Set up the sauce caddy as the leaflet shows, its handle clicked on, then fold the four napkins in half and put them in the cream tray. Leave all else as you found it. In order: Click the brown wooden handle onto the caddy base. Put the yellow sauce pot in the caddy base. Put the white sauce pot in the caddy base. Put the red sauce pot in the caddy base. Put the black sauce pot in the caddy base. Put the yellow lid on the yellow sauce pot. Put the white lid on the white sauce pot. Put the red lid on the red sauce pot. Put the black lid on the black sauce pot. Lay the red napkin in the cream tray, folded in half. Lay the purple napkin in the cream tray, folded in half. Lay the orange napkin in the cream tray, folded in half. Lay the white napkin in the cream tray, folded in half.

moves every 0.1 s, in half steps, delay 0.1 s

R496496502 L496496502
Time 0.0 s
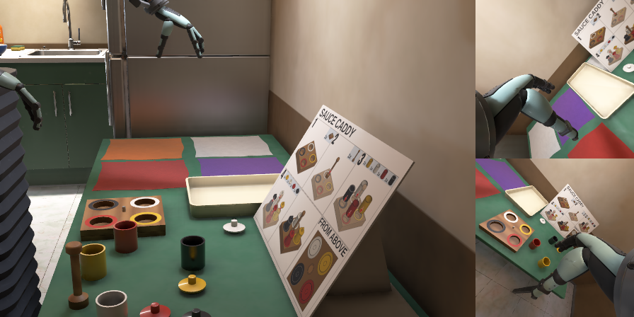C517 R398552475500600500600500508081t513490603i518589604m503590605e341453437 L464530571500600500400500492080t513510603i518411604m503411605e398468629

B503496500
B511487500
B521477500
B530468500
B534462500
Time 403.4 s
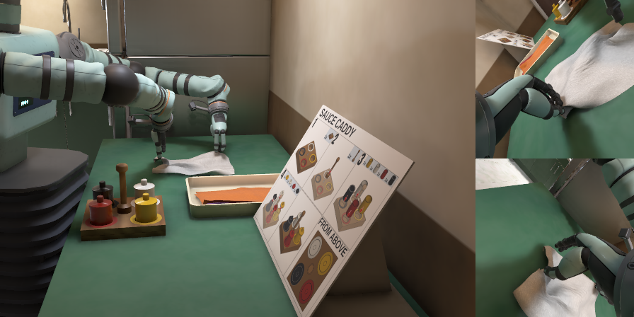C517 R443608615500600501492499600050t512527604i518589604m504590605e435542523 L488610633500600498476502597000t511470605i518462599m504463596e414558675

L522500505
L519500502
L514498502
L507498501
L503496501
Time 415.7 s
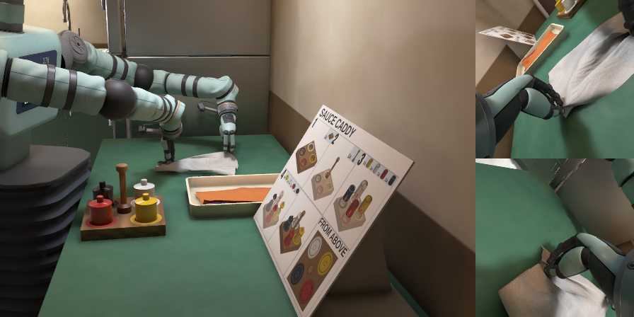C517 R449615623502600503490497599000t511528605i518539600m504539598e432551532 L493611635501600498476502597000t511470605i518462599m504463596e420561677

R496492497
R497488499
R497484499
R496482497
R498482496
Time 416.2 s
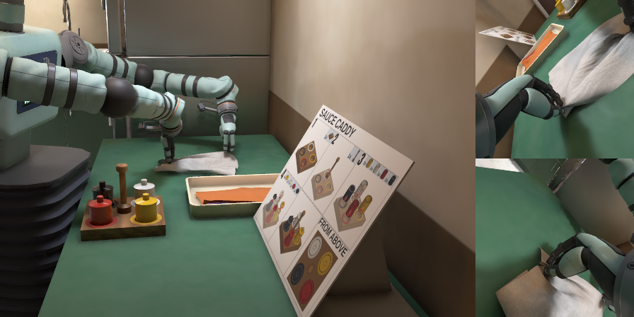C517 R449612623502600503490497599000t511528605i518539600m504539598e432549531 L493611635501600498476502597000t511470605i518462599m504463596e420560677

R498482496
R496482497
R497484499
R497488499
hold
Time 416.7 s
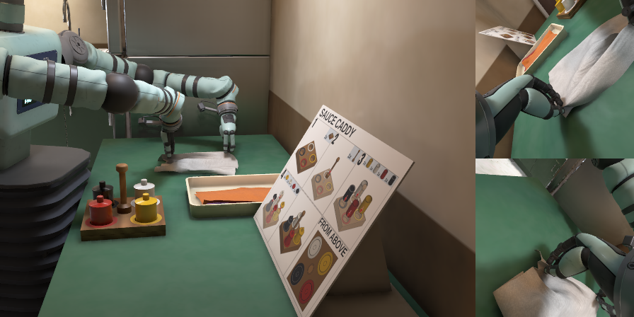C517 R449609623502600503490497599000t511528605i518539600m504539598e433547531 L493611635501600498476502597000t511470605i518462599m504463596e420560677

hold
hold
hold
R498492496 L498490496
R497484495 L497482495
R498476492498498501500 L498474492501502497500
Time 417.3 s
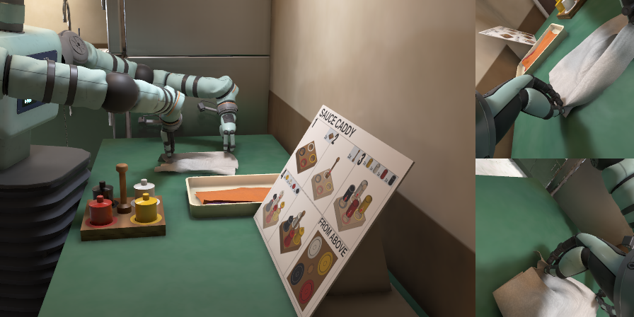C517 R449608623502600503490497599000t511528605i518539600m504539598e434546530 L493609634501600498476502597000t511470605i518462599m504463596e420560677

R500472491 L500466491
R499464489e508476494 L501458488502500499500
R500458487498498501500e508468494 L502452486503502496500
R504452485e508464494 L503444483
R504448485498500501500 L502440481503502496500
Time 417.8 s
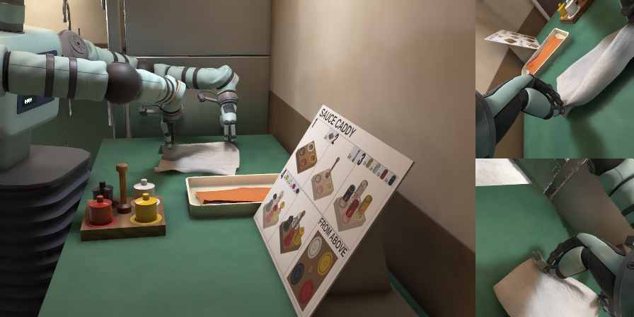C517 R450599620501600501488499599000t511528605i518539600m504539598e436538528 L494599632503600500477501597000t511470605i518462599m504463596e421554678

R505446482 L503440479503504496500
R507446481498502501500 L507440477500504496500
R507446481 L508440476500504496500
R508446479498502501500 L508440474502504495500
R508446479499504503500 L509442472502504495500
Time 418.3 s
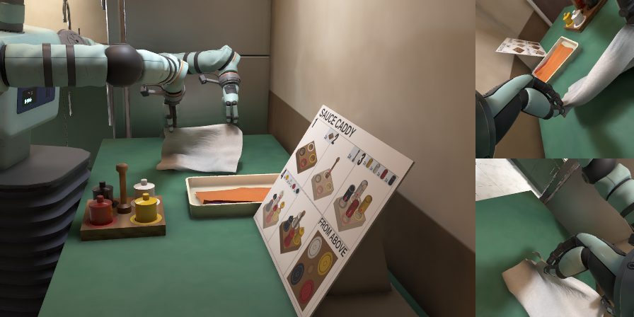C517 R452585616501600500489500599000t511528605i518539600m504539598e438529522 L496583626507600501481500598000t511470605i518462599m504463597e426548677

R508446479500506500500 L510442471500504496500
R510446480500506500500e501464484 L511442472500506496500
R510446480500504500500 L511444472500506496500
R511446481500504500500 L512442474502504495500
R514446482 L513442476502502495500
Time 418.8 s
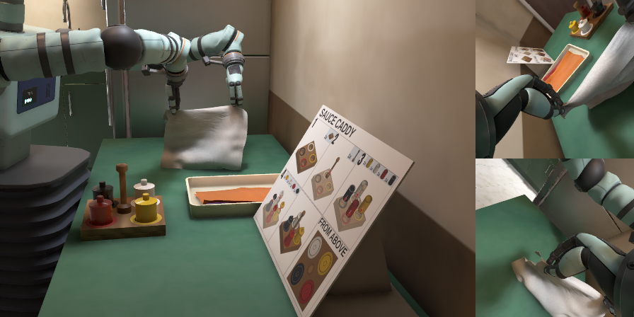C517 R456571610500600500494500600000t511528605i518539600m504539598e439519517 L500568619511599502485500599000t511470605i518462599m504462597e432541672

R514452482500502500500 L512446479499502494500
R511456486500502500500 L514452482500502496500
R510462489500502500500 L511460486502502495500
R508468489 L507466488
R505476493 L505474491
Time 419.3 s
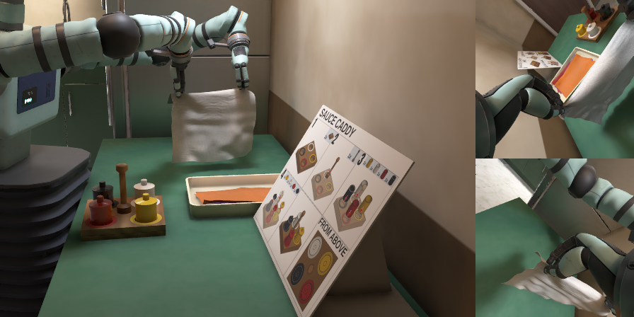C517 R460559607500600500496500600000t511528605i518539600m504539598e438515515 L504556614516599503487499599000t511470605i518462599m504462597e437536667

R502484495500502500500 L504482494499500498500
R500490496 L500490496
hold
hold
L497496499
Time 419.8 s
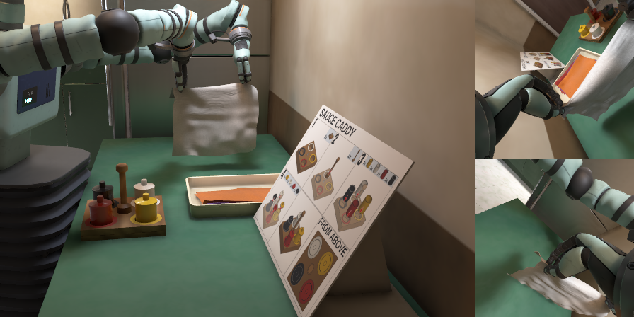C517 R461556606500600500497500600000t511528605i518539600m504539598e438514514 L505553613517599502487500599000t511470605i518462599m504462597e438535666

hold
hold
hold
hold
hold
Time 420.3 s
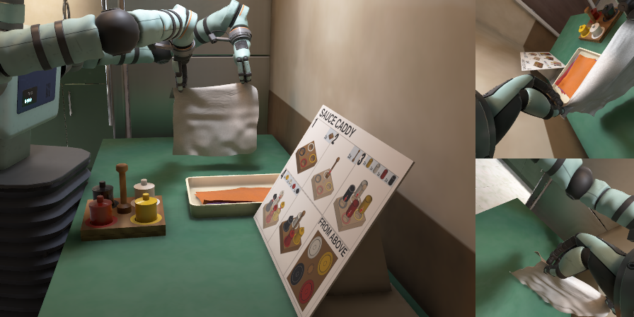C517 R461557606500600500497500600000t511528605i518539600m504539598e438514514 L505553613517599502487500599000t511470605i518462599m504462597e438535667

hold
hold
hold
hold
hold
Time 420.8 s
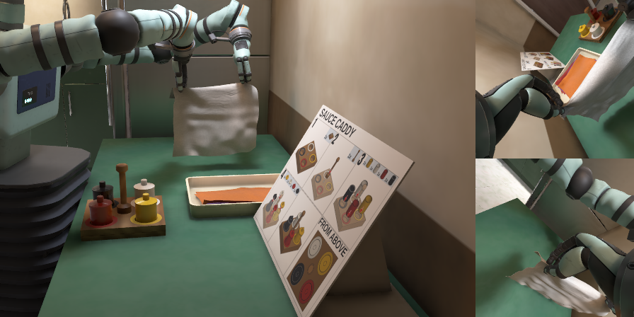C517 R461557606500600500497500600000t511528605i518539600m504539598e438514514 L505553613517599502487500599000t511470605i518462599m504462597e438535667

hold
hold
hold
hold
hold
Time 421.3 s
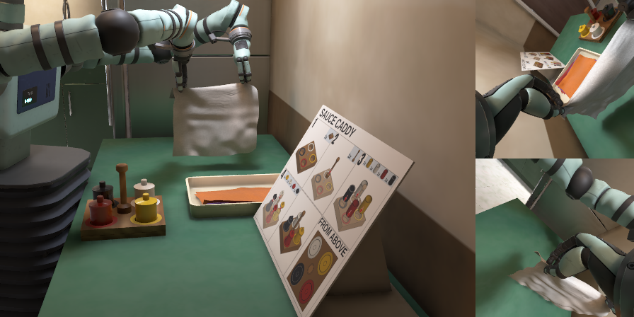C517 R461557606500600500497500600000t511528605i518539600m504539598e438514514 L505553613517599502487500599000t511470605i518462599m504462597e438535667

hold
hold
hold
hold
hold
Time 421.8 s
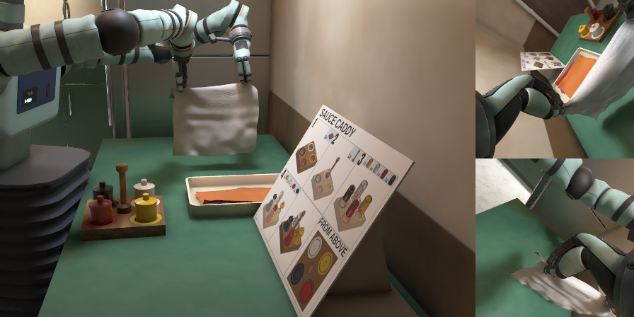C517 R461557606500600500497500600000t511528605i518539600m504539598e438514514 L505553613517599502487500599000t511470605i518462599m504462597e438535667

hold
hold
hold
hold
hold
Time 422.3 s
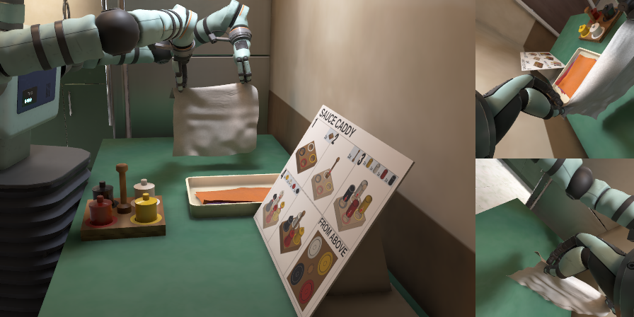C517 R461557606500600500497500600000t511528605i518539600m504539598e438514514 L505553613517599502487500599000t511470605i518462599m504462597e438535667

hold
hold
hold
R499498494 L500496496
R502498490 L502496490
R505498487 L505498487502500499500
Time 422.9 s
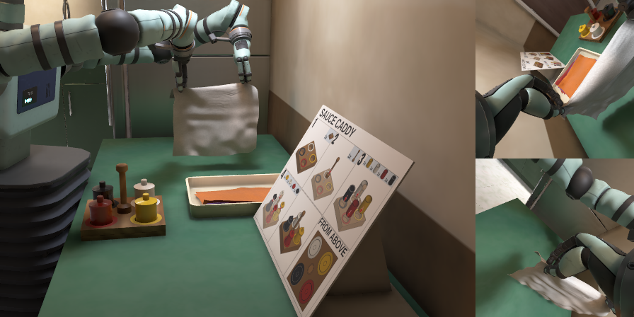C517 R461557605500600500497500600000t511528605i518539600m504539598e438514514 L506553612517599502487500599000t511470605i518462599m504462597e438535666

R507496483 L507498483
R510496480 L509498478
R512498474500498500500 L512496474499498498500
R517498470 L516498468500498496500
R519498466 L519498465
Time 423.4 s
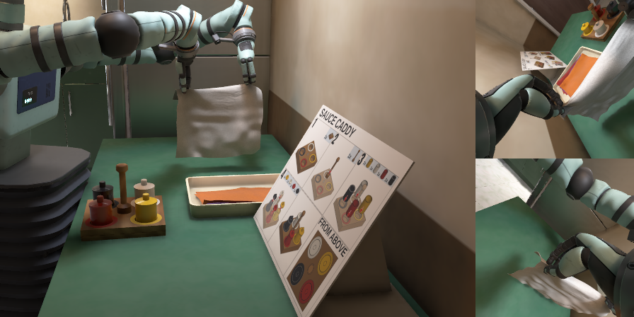C517 R465557600500600500496500600000t511528605i518539600m504539598e439515509 L509553607517598503487500599000t511470605i518462599m504462597e442535661

R520498464e502506477 L521498461
R523500460e501506475 L523498460499498498500
R525500459e501506479 L523498460500498496500
R525498459 L523498460500498496500
R523498460500498500500 L522498458
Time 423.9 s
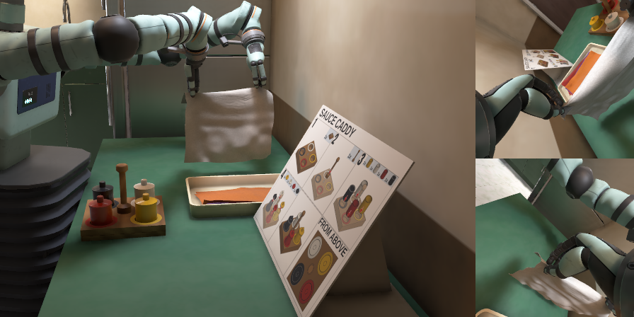C517 R472557589500600500496500600000t511528605i518539600m504539598e440516502 L517554595519598503485500599000t510470605i518462599m504462597e448535650

R522498458 L522500458501498497500
R522500458 L522498458500496496500
R522502458 L520500459
R517506461 L519504460
R514508460499500498500 L514510460500498496500
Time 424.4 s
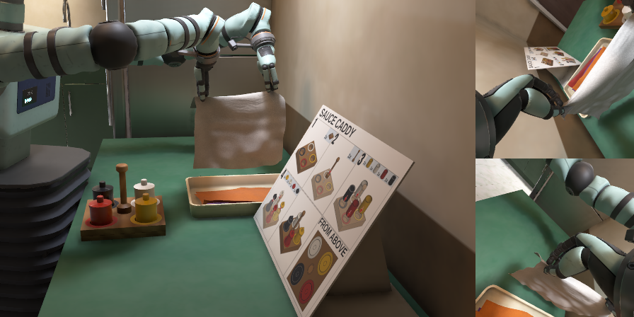C517 R479559578500600500495500600000t511528605i518539600m504539598e440519496 L524555584521598503484500599000t510470605i518462599m504462597e452534638

R510514460 L507514459
R507518459 L505518460501500497500
R503520461 L503520461501500497500
R502522462 L502520463
R502522466 L501520469499500498500
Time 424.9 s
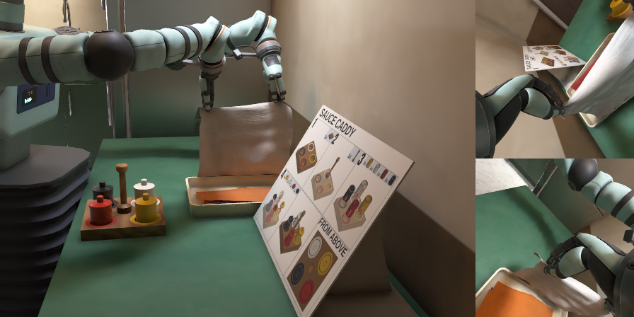C517 R482564568500600500495500600000t511528605i518539600m504539598e439524488 L526560574523597504483500599000t510470605i518462599m504462597e454536630

R502518472 L500520471
R501518475 L501520473499500498500
R501520473 L501518473
R501520473e498512486 L501518475499500498500
R502520472e498510487 L501520473497500499500
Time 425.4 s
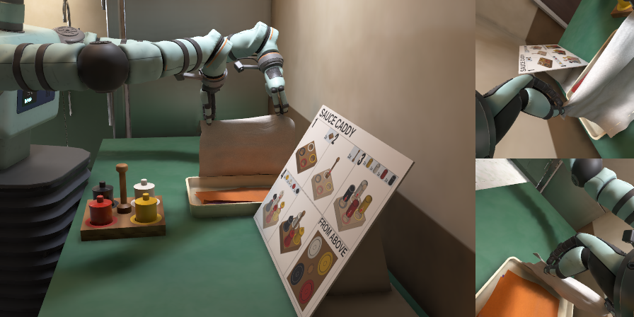C517 R483570560500600500495500600000t511528605i518539600m504539598e438528482 L528567567523597503483501599000t510470605i518462599m504462597e455539624

R503520474 L499520474
R501520475 L500518476
R501518473 L500518476499500498500
R501518473 L499520474
R501520475 L501520473
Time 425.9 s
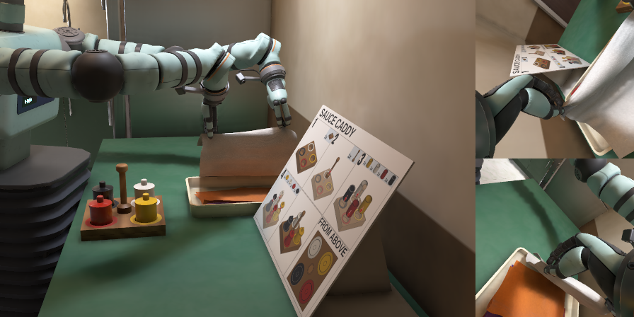C517 R484577553500600500495500600000t511528605i518539600m504539598e437531477 L529573559524597502483502599000t510470605i518462599m504462597e455542618

R501520475 L501518475497500499500
R501520475 L500518476
R501520475 L500518476
R501520475 L498518477
R500516478 L499516479
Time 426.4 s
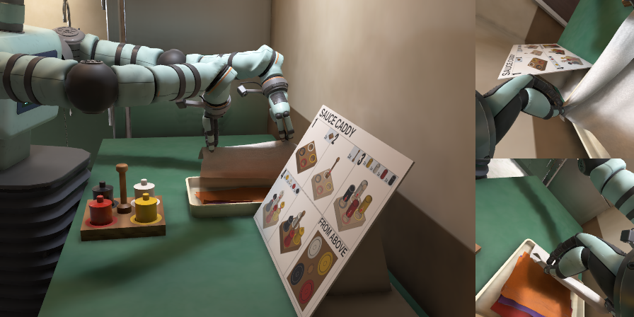C517 R485584545500600500495500600000t511528605i518539600m504539598e435536473 L530580551524597501483504599000t510470605i518462599m504462597e454542609

R500512482 L499512483499500498500
R499510485 L496508487
R499506489 L496506491
R499504494 L495504494
hold
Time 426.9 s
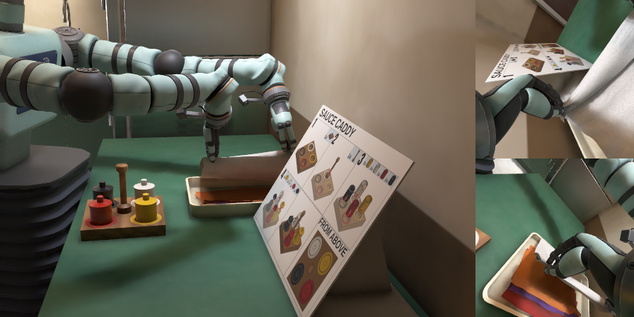C517 R486587541500600500495500600000t511528605i518539600m504539598e434538471 L531584547524597500483504599000t510470605i518462599m504462597e453542603

hold
hold
hold
hold
R496496502
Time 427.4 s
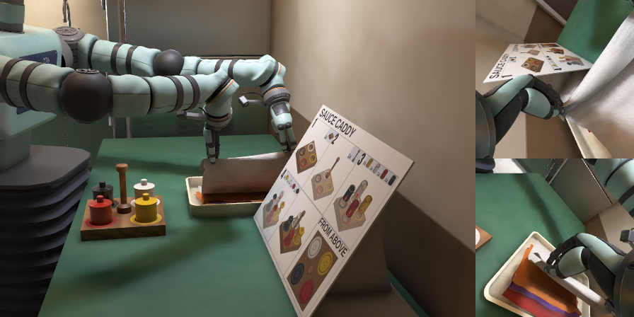C517 R486587541500600500495500600000t511528605i518539600m504539598e434538471 L531584547524597500483504599000t510470605i518462599m504462597e453542603

R497496504
L495496503498500501500
hold
L492496502
hold
hold
